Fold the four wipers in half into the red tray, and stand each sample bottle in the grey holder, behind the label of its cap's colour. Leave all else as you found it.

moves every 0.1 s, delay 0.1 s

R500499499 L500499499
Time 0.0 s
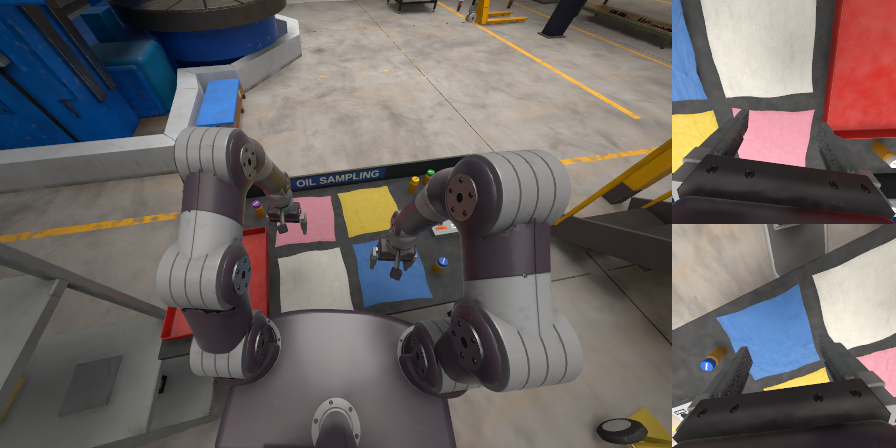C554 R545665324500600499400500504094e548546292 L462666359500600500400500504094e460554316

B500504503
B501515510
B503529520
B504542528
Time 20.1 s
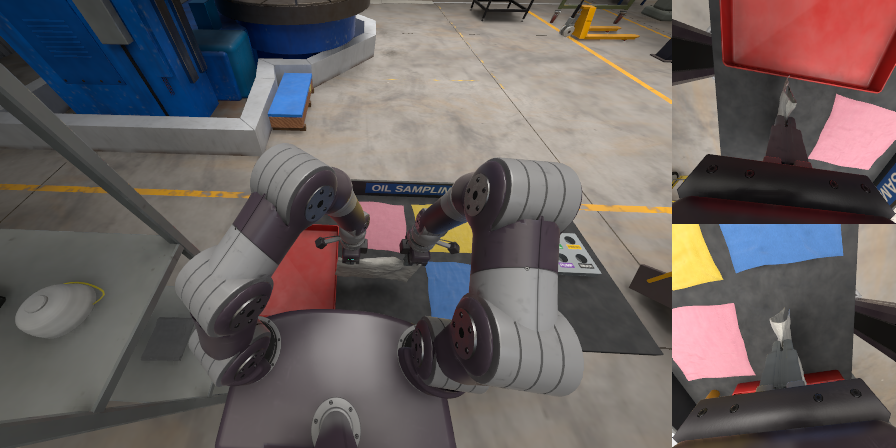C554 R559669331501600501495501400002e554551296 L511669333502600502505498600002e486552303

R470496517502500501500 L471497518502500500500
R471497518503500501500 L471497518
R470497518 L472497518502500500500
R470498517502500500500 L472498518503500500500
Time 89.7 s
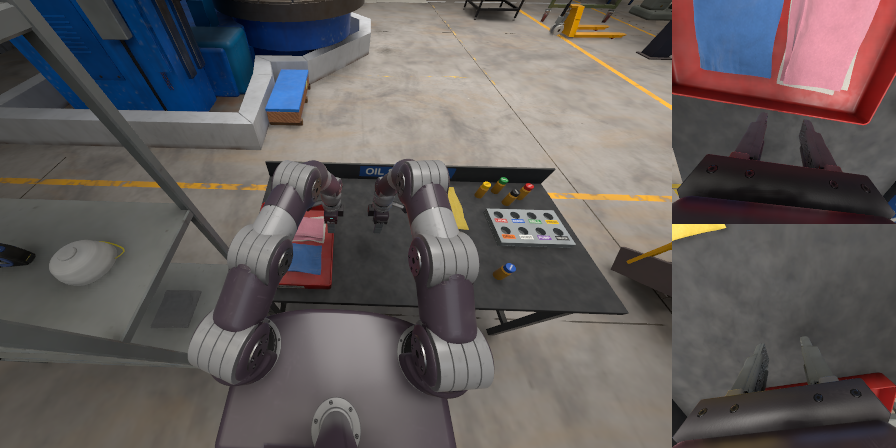C554 R546692380501600500497500400046e548583334 L498692382500600500504500600046e484586335

B521459499
B524453499
B526448499
B528444499
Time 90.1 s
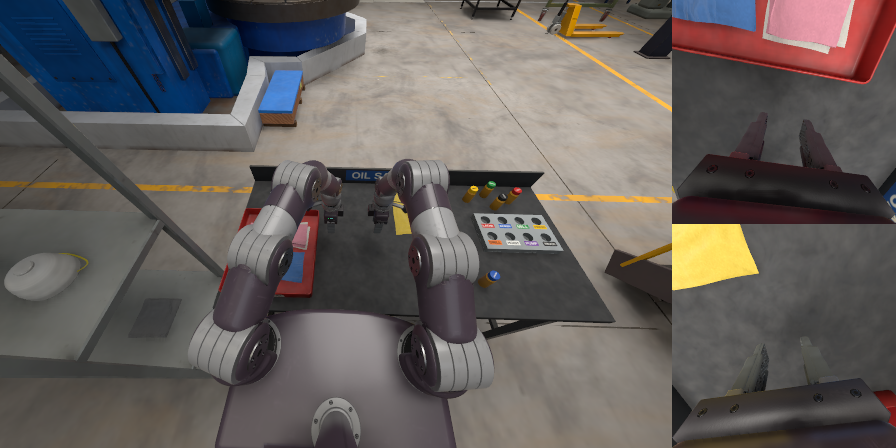C554 R545692380501600500497500400046e548583334 L498692382500600500504500600046e483586335

B529441499
B531439499
L501499499 B531438499
B532437499
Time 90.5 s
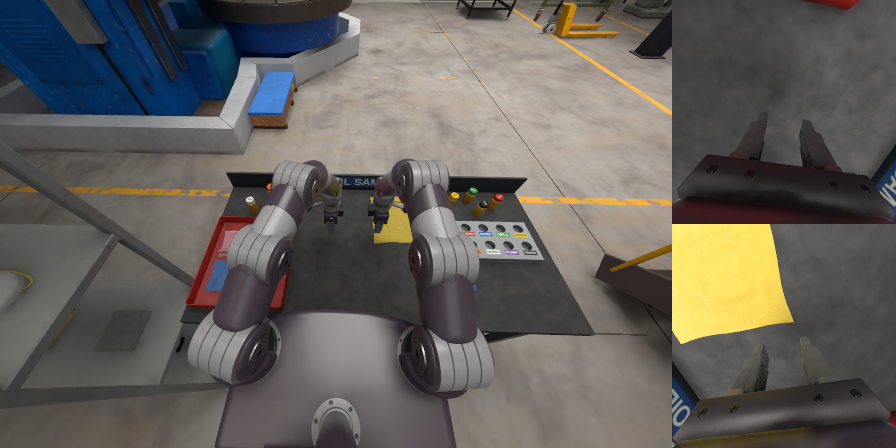C554 R545692380501600500497500400046e547583333 L498692381500600500504500600046e482586334

B531438499
B530440499
B529443499
B527446499
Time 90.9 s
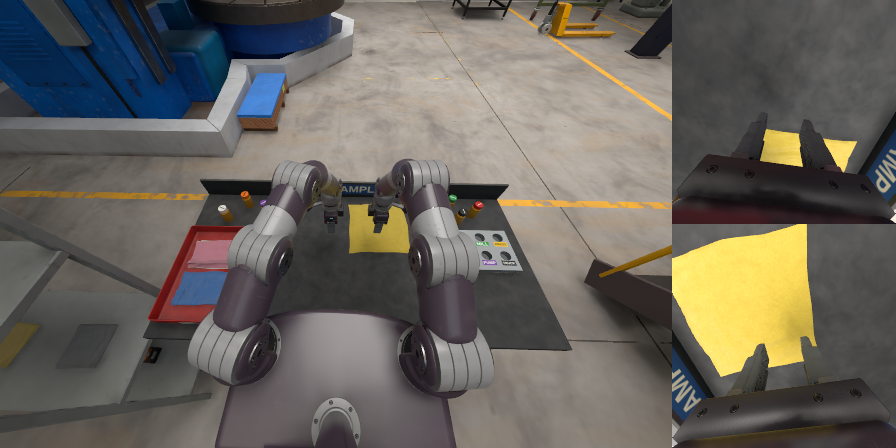C554 R544692380500600500497500400046e546583333 L497692381499600500504500600046e482586334

B525451499
B522456499
B519462499
B516469500
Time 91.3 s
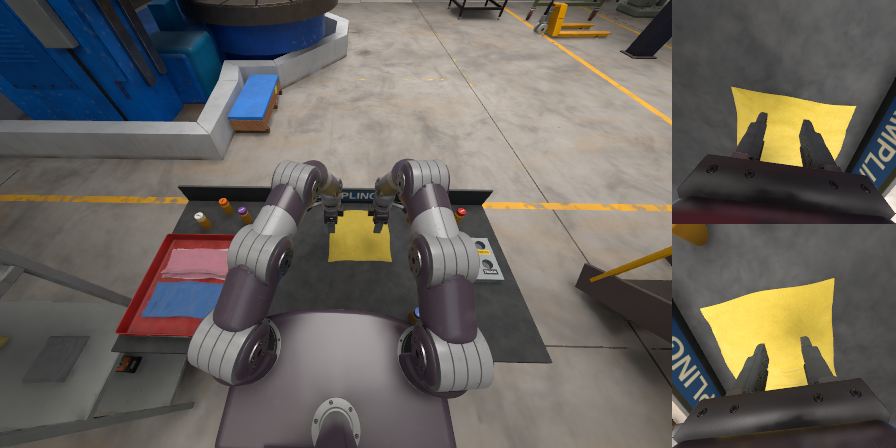C554 R544692380500600500497500400046e546583333 L497692381499600500504500600046e481586334

B512476500
B508483500
B504491500
hold
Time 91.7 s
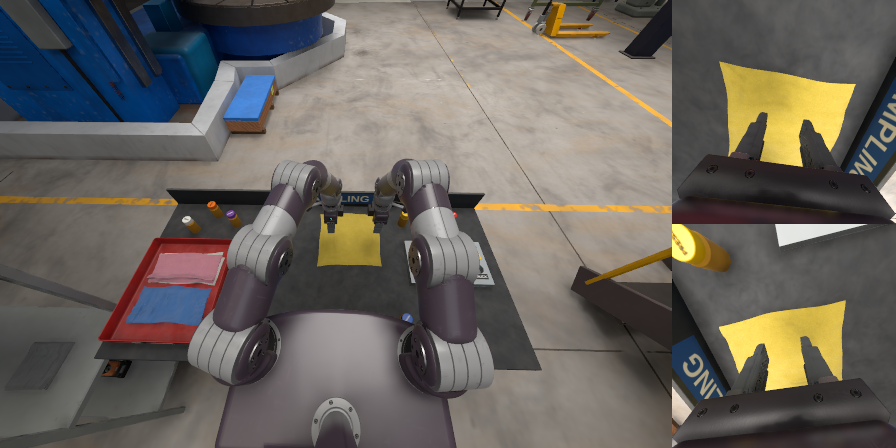C554 R544692380500600500497500400046e545583333 L497692381499600500504500600046e481585334

hold
hold
hold
hold
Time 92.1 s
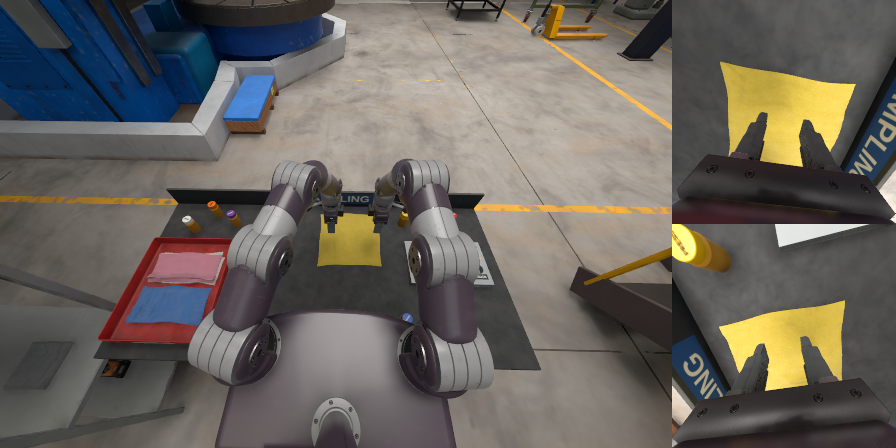C554 R545692380501600500497500400046e547583334 L498692381500600500504500600046e483586335

hold
hold
hold
R498504500 L498504500
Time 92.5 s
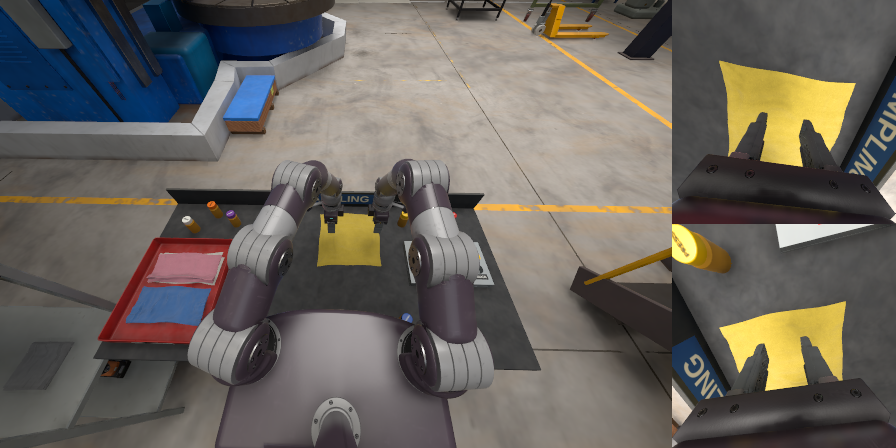C554 R545692380501600500497500400046e547583333 L498692381500600500504500600046e482586334

R497510501 L496510501
R495516502 L494517502
R494520502 L494521502
R494521501 L494522502
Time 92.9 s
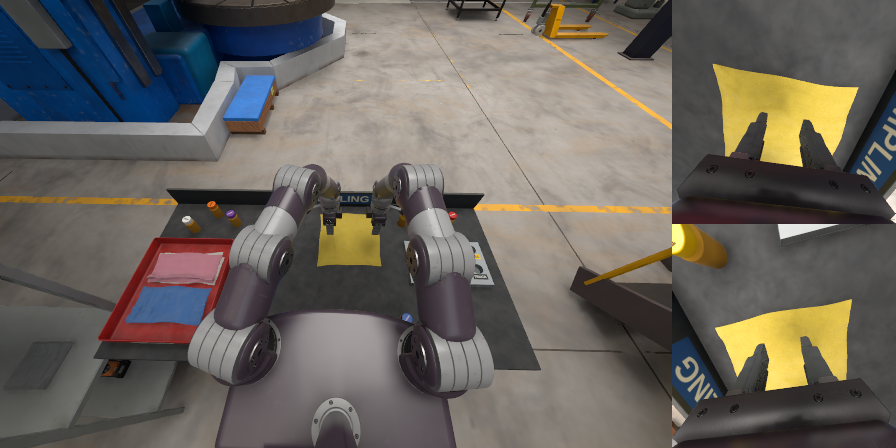C554 R543699381501600500497500400046e546589335 L496699383500600500504500600046e481592336

R495522501500500501500 L495522501501499500500
R496522500 L496522500
R498522500 L497522500
R499522500 L498522500
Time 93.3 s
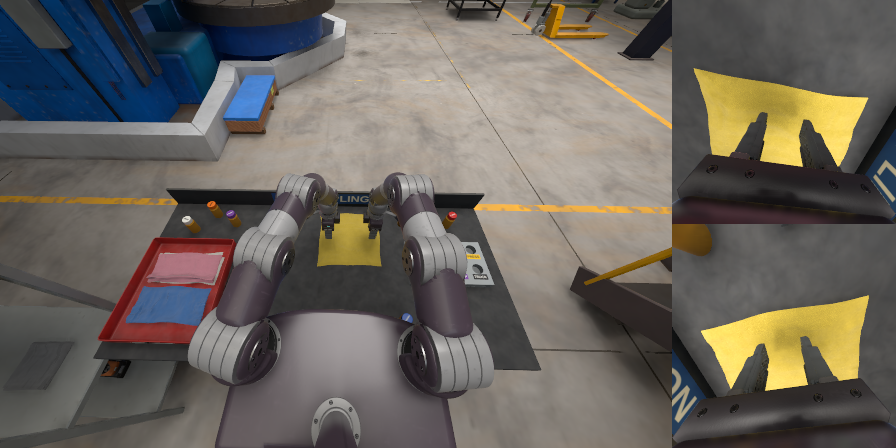C554 R541710382500600499497499400046e545598337 L494710383500600500503500600046e481600338

R499522500 L499520499
R499518499 L500516499
R500512499 L500511499
R500505499 L500505499
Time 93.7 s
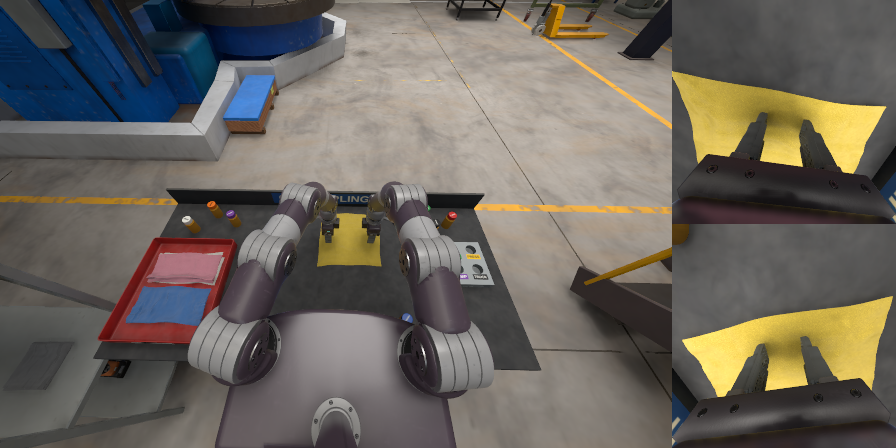C554 R541717382500600499497499400046e545606338 L494717383500600500503500600046e481607339

hold
hold
L499499499
R500500499 L499500499
R500502499 L500502499
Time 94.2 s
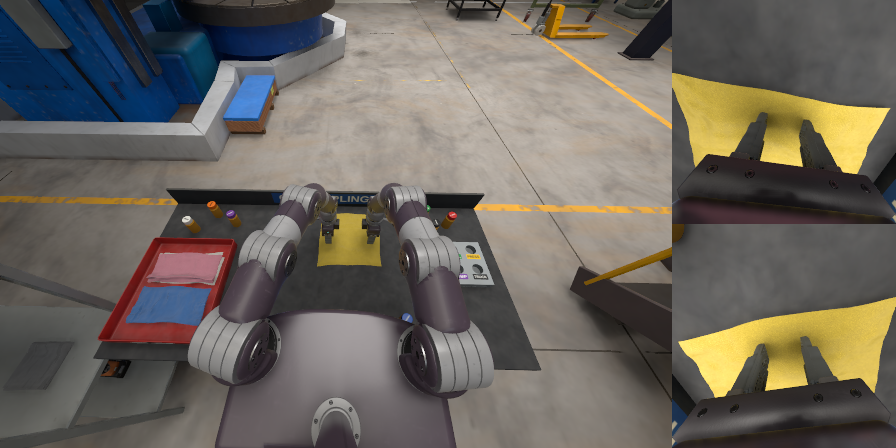C554 R541718382500600499497499400046e545606338 L494717383500600500503500600046e481608339

R500502499 L500502499
R500502499 L500502499
R500502499 L500502499
R499502498 L500502498
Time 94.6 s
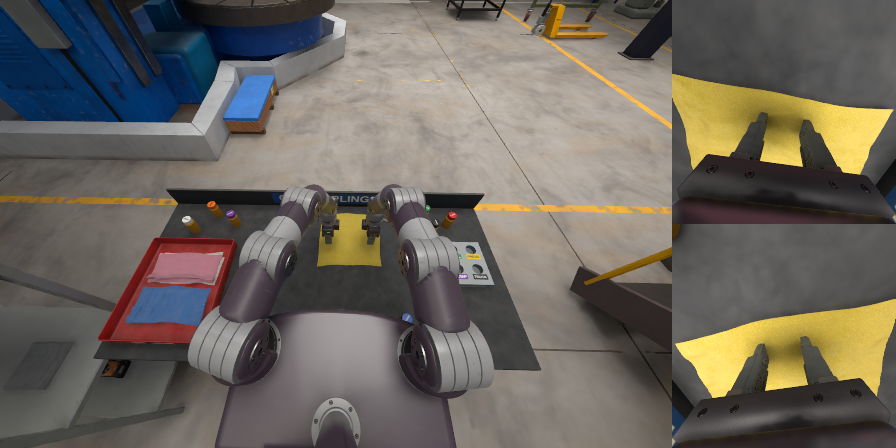C554 R541719382500600499497499400046e545608338 L494719384500600500503500600046e481609339

R499502498 L499502498
hold
hold
L500503499
hold
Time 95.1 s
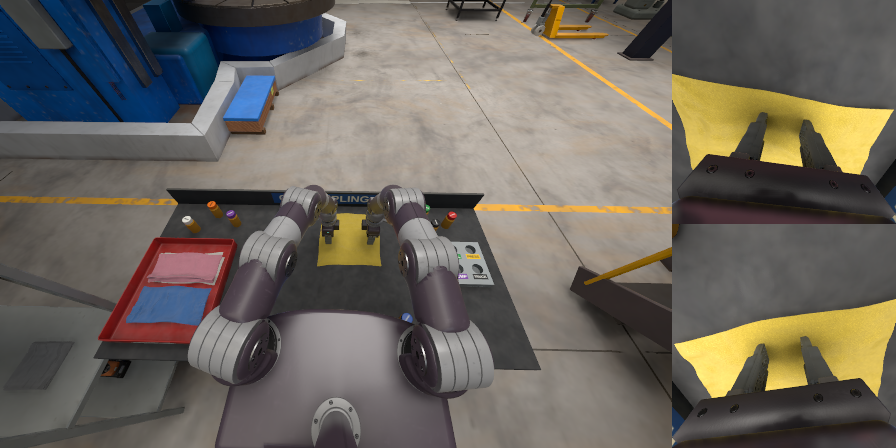C554 R541719382500600500497500400046e545608339 L494719384500600500503500600046e481610339

hold
hold
R500502499500500500491 L499502498500500499491
hold
L500502499500500500491
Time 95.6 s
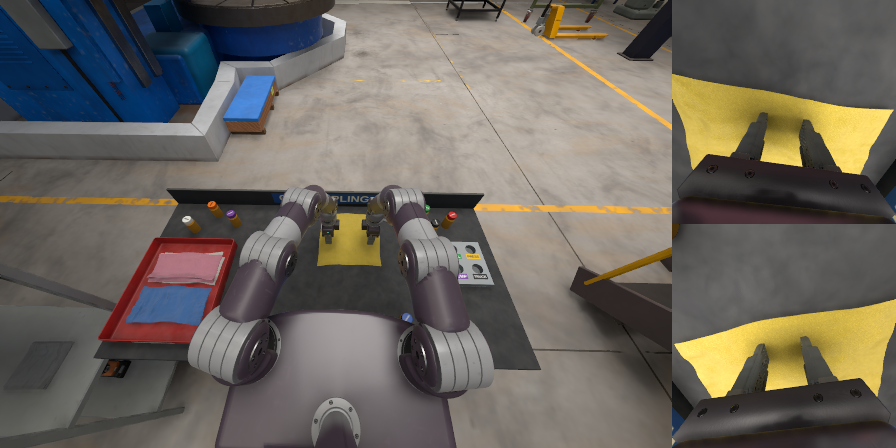C554 R541719383500600500497500400038e545608339 L494719384500600501503499600038e481609339

R499503499500500500491
R500502499 L500502499500500500491
R500502498500500500491
L499502499500500500491
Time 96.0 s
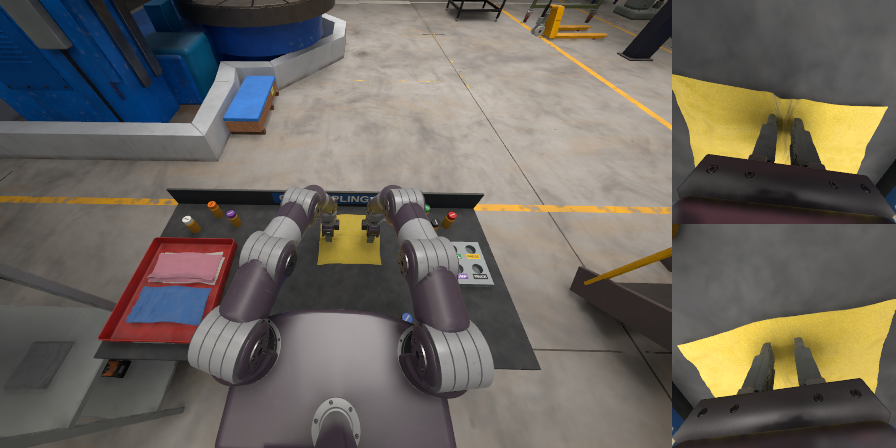C554 R541719383500600500497500400022e545608339 L494719384500600501503499600022e481610340

R499502499500500500491
L499502498500500500494
R500502499500500500494
L499502498500500500497
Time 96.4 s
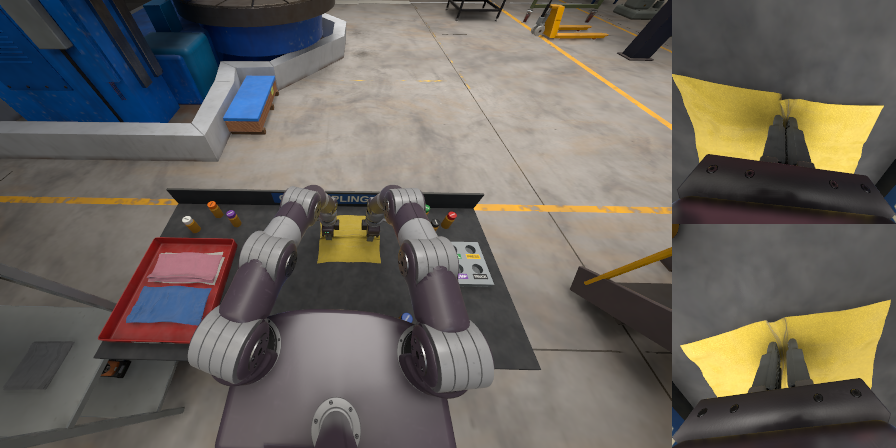C554 R541719383500600500497500400007e544608339 L494719384500600501503499600006e481609339

R500502498500500500497
hold
R500502498500500500497
L500502499500500500497
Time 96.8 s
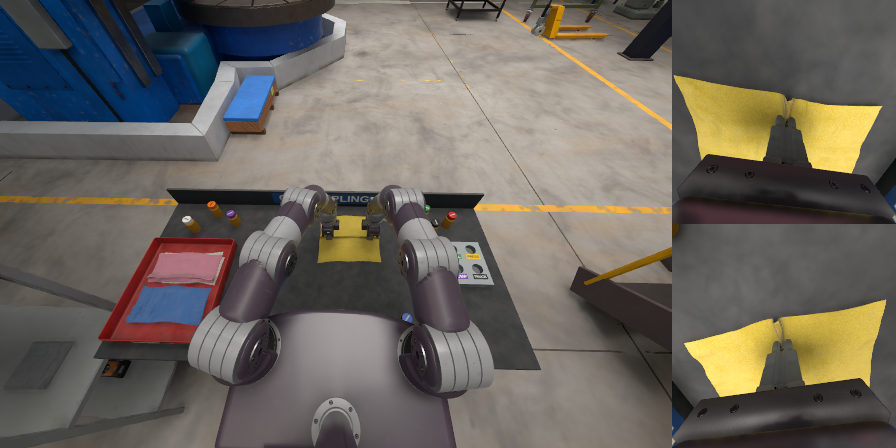C554 R541719382500600500497500400002e545608339 L494719384500600501503499600002e481609339

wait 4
R500503498
hold
hold
R500496498 L500496498499500500500
R500489498 L500489498
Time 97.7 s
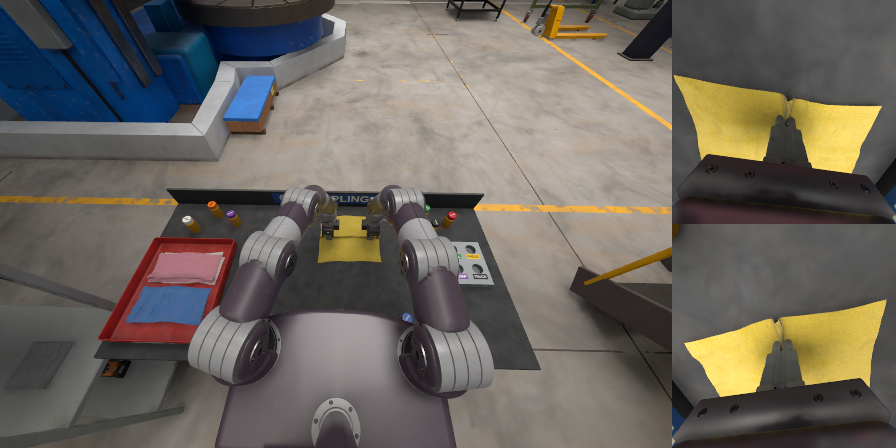C554 R541719382500600500497500400002e545607338 L494718384500600500503500600002e481609339

R499480498 L500481498
R499473497 L500474497
R499470496 L500471496
R499470496 L500470496
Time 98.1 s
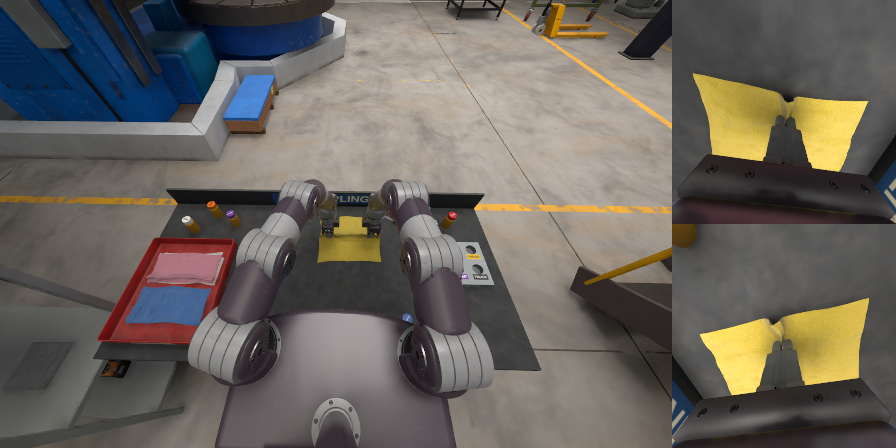C554 R541710381500600500497500400002e545597337 L494710383500600500503500600002e481599338

R499469495 L499470496
R498469494 L498470495
R496469492 L497469492
R495469491 L496469490
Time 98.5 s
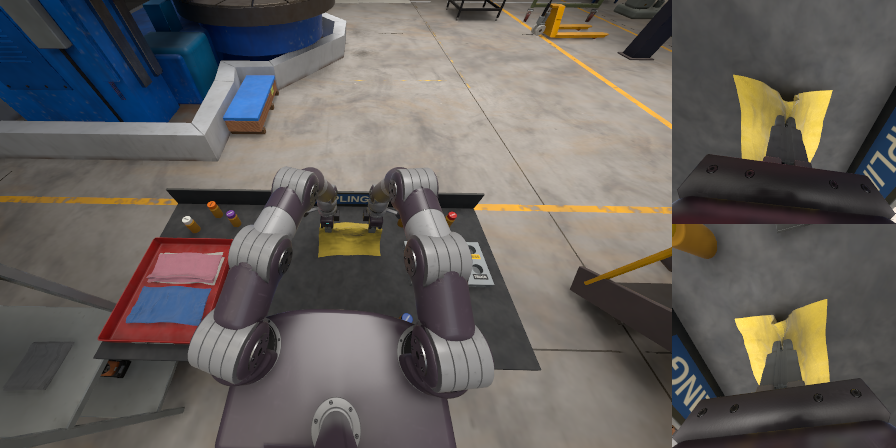C554 R540697379500600500497500400002e544585334 L494697381500600500503500600002e480587335

R494470490 L495470489
R493472489 L493472489
R492475488 L492475489499501500500
R490477488 L490477489
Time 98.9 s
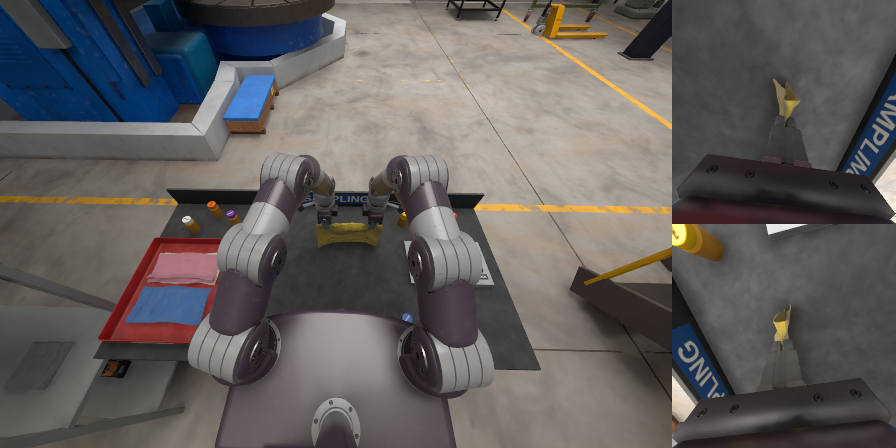C554 R538685375500600500497500400002e543574329 L491685377500600500503500600002e478575331

R485477488 L486477488
R481477487 L482477487
R477479486 L478479487
R474482487 L475482488
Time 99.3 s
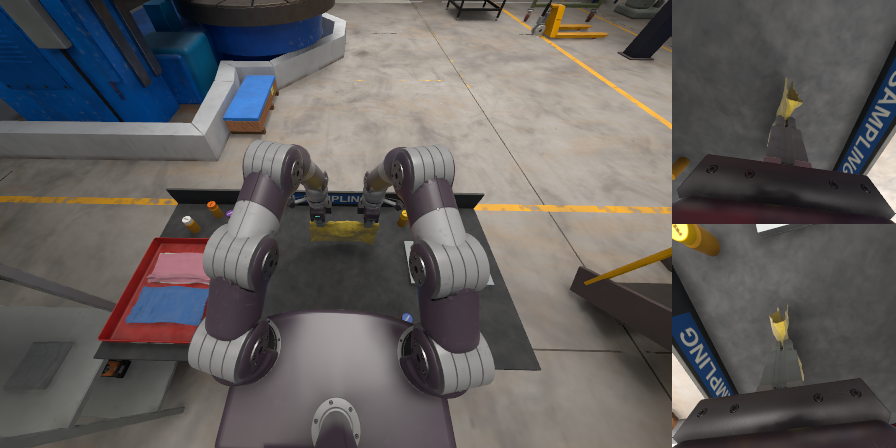C554 R530674370500600500497500400002e539566323 L483674371501600500504500600002e473565326

R473487489 L473487489
R473492490500501500500 L473492490
R473496492 L473496492
R473498493 L473498493
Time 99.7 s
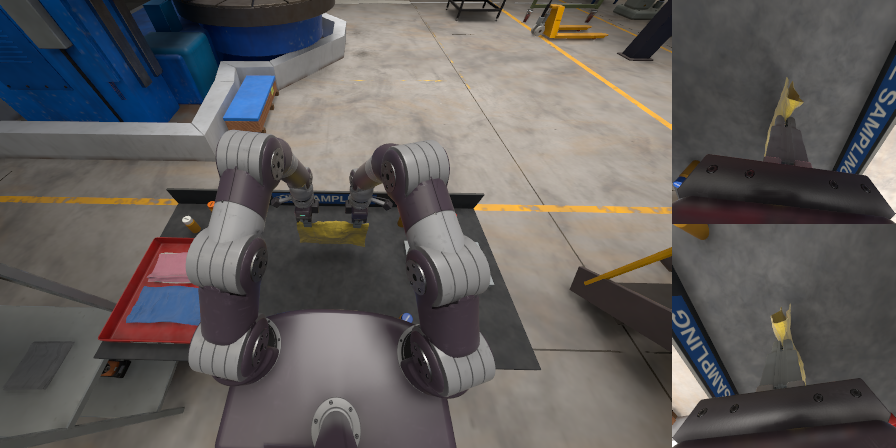C554 R518670366501600500496500400002e532563319 L472670367501600500504500600002e466560323

R473499493 L472499494500500501500
R472499494500500501500 L472499494
R472500495 L473499495
R473500496 L474499496
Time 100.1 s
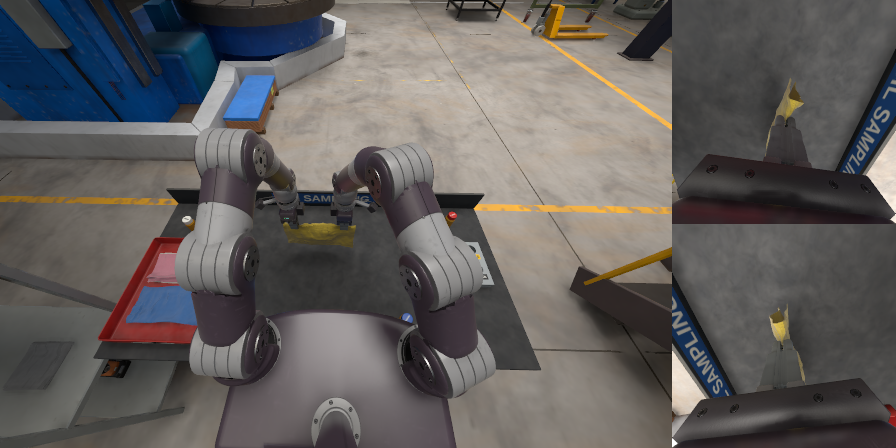C554 R508670364501600500496500400002e526564318 L461670365500600500504500600002e459558322

R478499497 L478499498
R483499498 L483499499
R491499499 L491499499
hold
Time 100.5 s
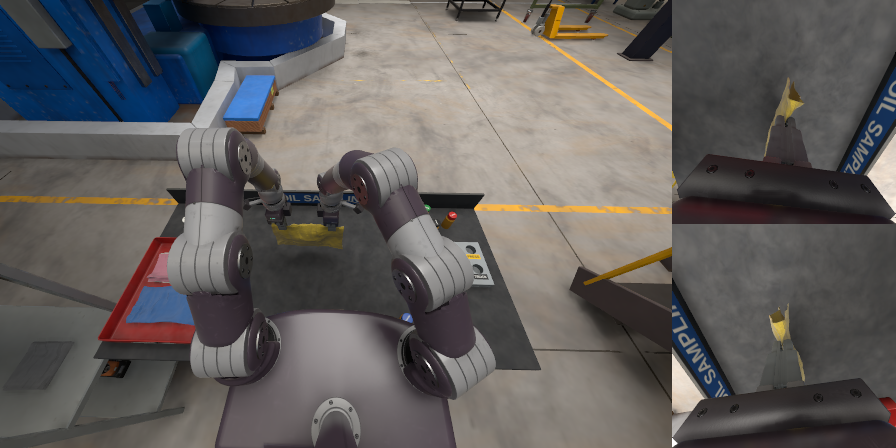C554 R499670363501600500496500400002e522566317 L453670365500600499504501600002e455558322

hold
hold
hold
hold
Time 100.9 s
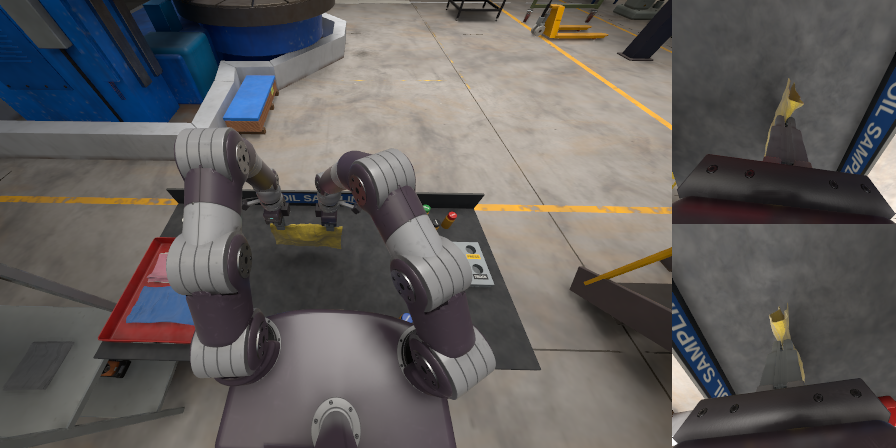C554 R498670363500600500496500400002e522566317 L452670365500600499504501600002e455558322

hold
R501499498 L502499498
hold
L501499499
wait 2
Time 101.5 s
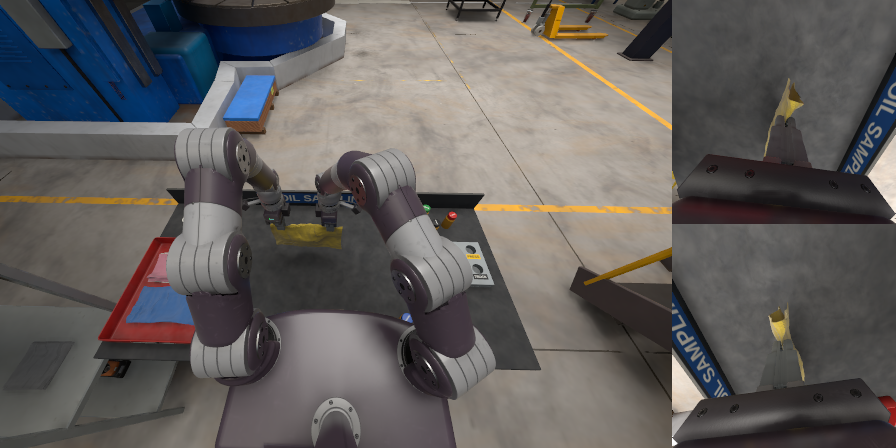C554 R498670363500600500496500400002e522566317 L452670365500600499504501600002e455558322

hold
hold
B500501500
B497505500
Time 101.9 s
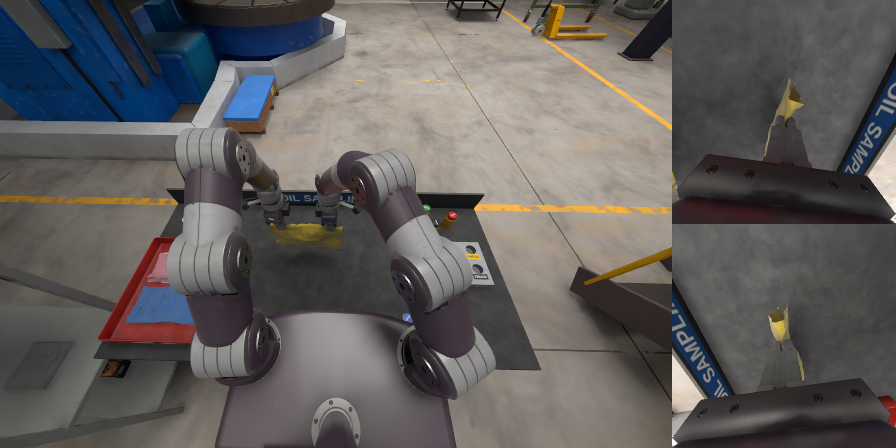C554 R498670363500600500496500400002e522566317 L452670365500600499504501600002e455558322

B494512500
R499499498 B490520500
B486528501
B482535501
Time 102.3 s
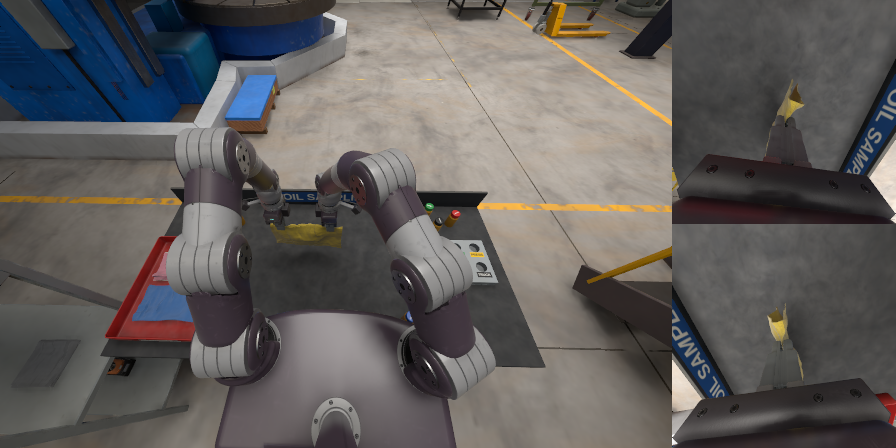C554 R498671362500600500496500400002e520566316 L452670364499600499504501600002e454558321

B479541501
B477546501
B474551501
B472555502
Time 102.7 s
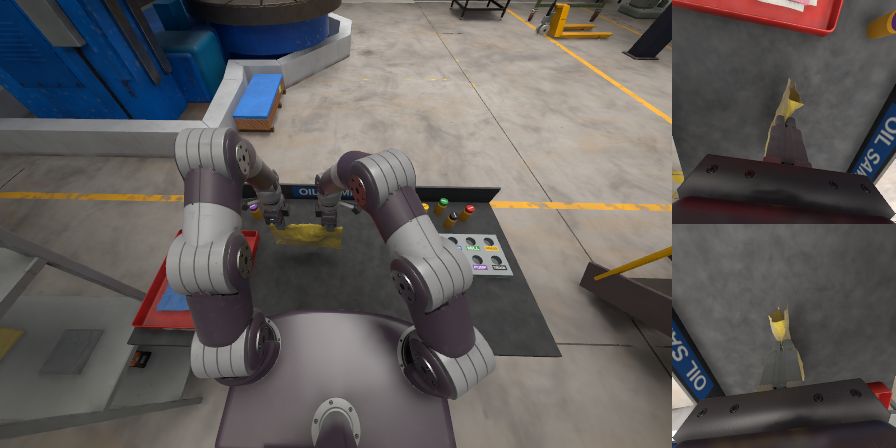C554 R498671362500600500496500400002e524566318 L452670364500600499504501600002e458558323

B470559502
B469561502
B469562501
B469563501
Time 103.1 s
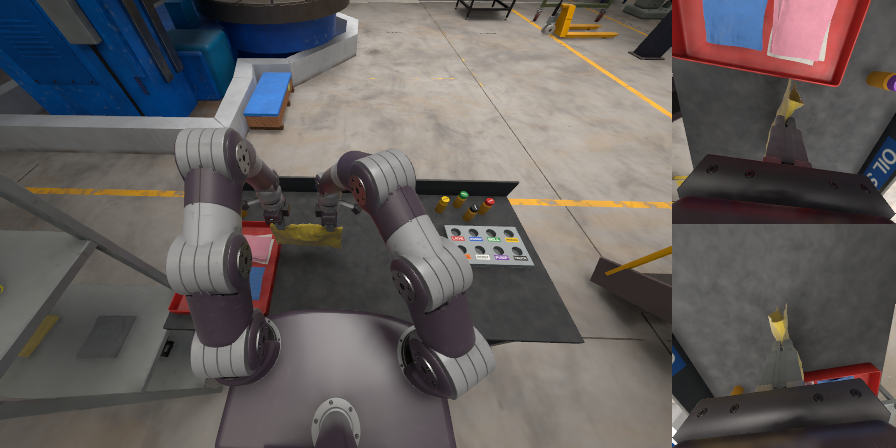C554 R499670363500600500496500400002e522566317 L452670365500600500504500600002e455558322

B469563501
B469561502
B470558502
B472554501
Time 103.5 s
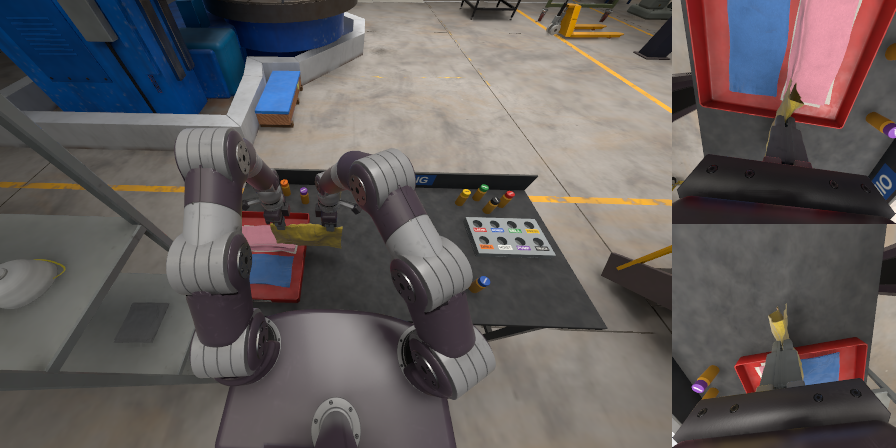C554 R499670363500600500496500400002e522566317 L453670365500600500504500600002e456558322

B475550501
B477545501
B480540501
B484533501
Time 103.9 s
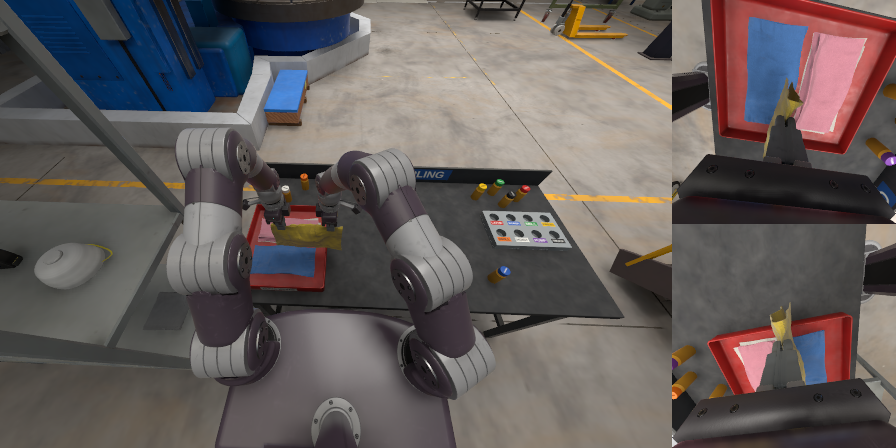C554 R499670363500600500496500400002e525566319 L453670365500600500504500600002e458558323

B487526501
B490519501
B494511500
hold
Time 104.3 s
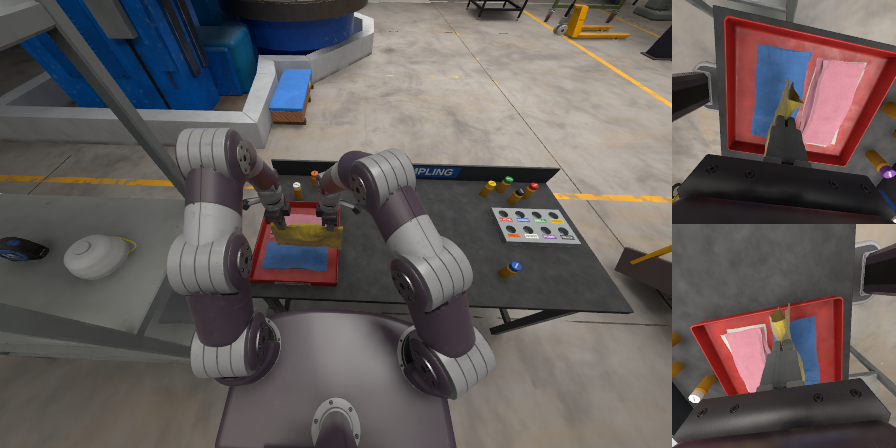C554 R499670363500600500496500400002e523566318 L453670365500600500504500600002e457558322

hold
hold
hold
hold
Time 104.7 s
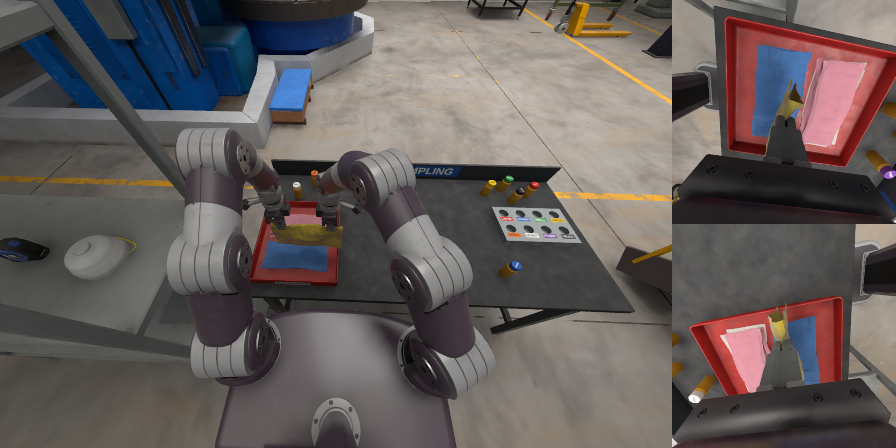C554 R498671363500600500496500400002e521566317 L452670365500600499504501600002e455558321

hold
hold
hold
hold
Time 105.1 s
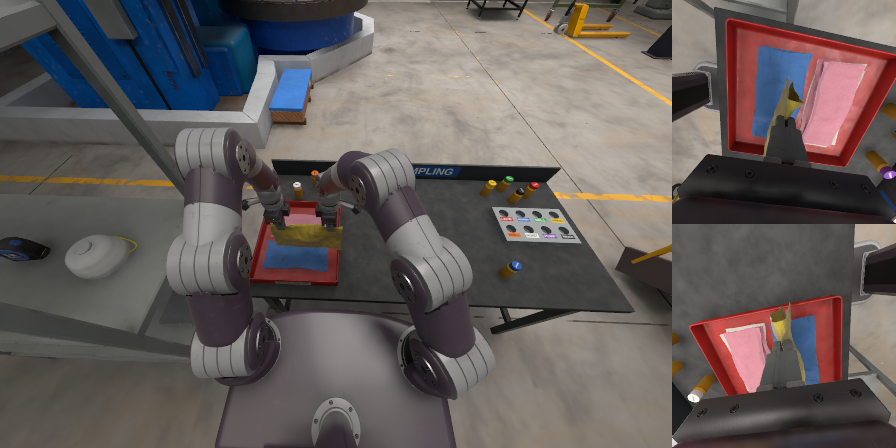C554 R499670363500600500496500400002e522566317 L452670365500600499504501600002e455558322

hold
hold
hold
hold
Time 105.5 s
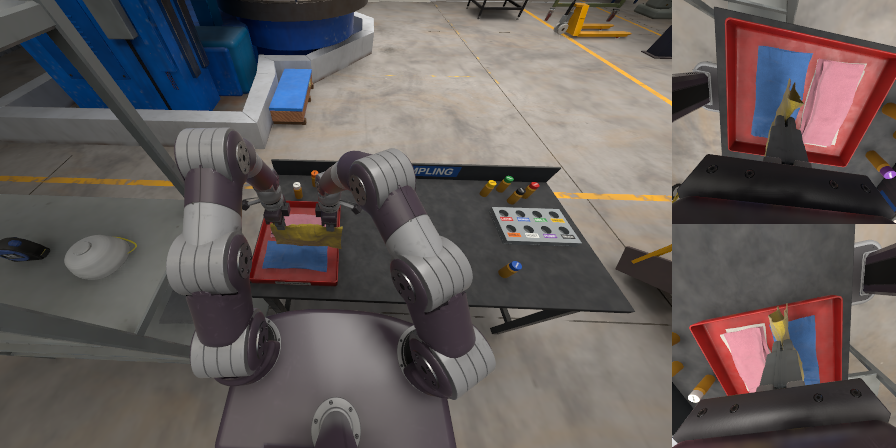C554 R499670363500600500496500400002e522566317 L452670365500600500504501600002e455558322

hold
hold
hold
hold
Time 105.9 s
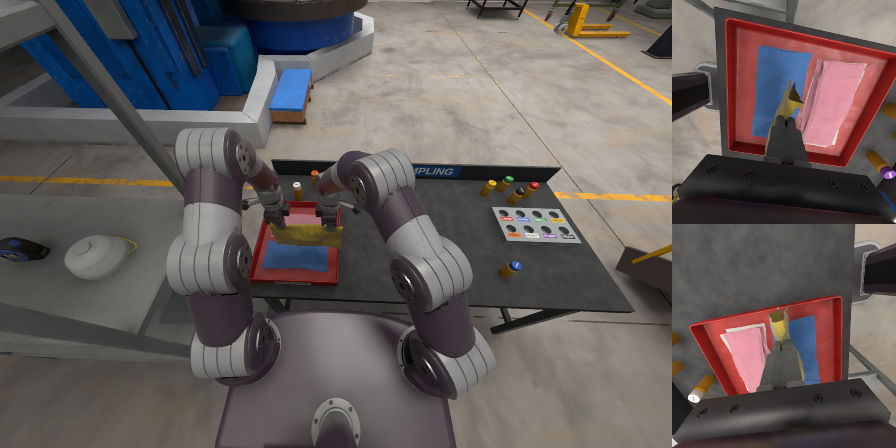C554 R499670363500600500496500400002e522566317 L452670365500600499504501600002e455558322

R497499504502500500500 L497499503502500500500
R492500509504500500500 L492500509504500500500
R488501515506499500500 L488501514506499501500
R485503519507499500500 L485503517507499501500
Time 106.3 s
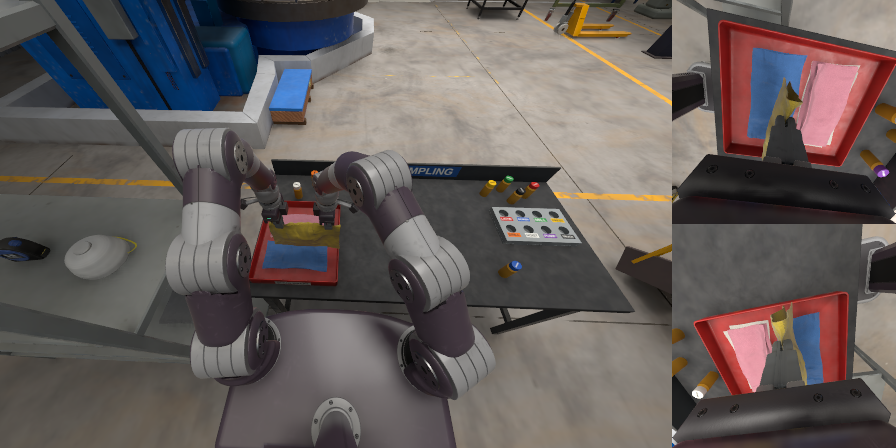C554 R494671368500600506497506400002e520568318 L448671369499600506503494600002e453559322

R484505519508499500500 L484505518509500501500
R485506517510500500500 L485506517510500502500
R485509515510500500500 L486509516510500502500
R487512513510500501500 L487512514509500502500
